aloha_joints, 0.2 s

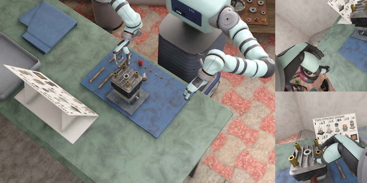R joints 125 61 -101 120 -153 69 -40, 574 -44 241, 42 64 -64, 84 -55 0, 14, tips 13 21 105, 13 57 105, 5 37 62. L joints 77 82 -30 105 116 -105 64, 538 306 286, 0 0 -100, -99 17 0, 34, tips 13 -16 104, 17 -63 105, 4 -63 105. Torso joints 181. Base. Camera 1276 623 1719, -37 -31 -87, -62 79 -2
[1.352, 1.434, -0.517, 1.827, 2.031, -1.839, 1.124, 0.42, 0.013, -0.016, 0.104, 0.017, -0.063, 0.105, 0.004, -0.063, 0.105, 2.183, 1.062, -1.756, 2.094, -2.664, 1.203, -0.703, 0.17, 0.013, 0.021, 0.105, 0.013, 0.057, 0.105, 0.005, 0.037, 0.062, 0.181, 0.000, 0.000, 0.000]

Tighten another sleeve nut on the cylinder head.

[1.353, 1.434, -0.518, 1.827, 2.031, -1.839, 1.124, 0.42, 0.013, -0.016, 0.104, 0.017, -0.063, 0.105, 0.004, -0.062, 0.105, 2.129, 1.131, -1.726, 2.076, -2.598, 0.988, -0.795, 0.17, 0.013, 0.020, 0.104, 0.013, 0.058, 0.105, 0.005, 0.036, 0.061, 0.181, 0.000, 0.000, 0.000]
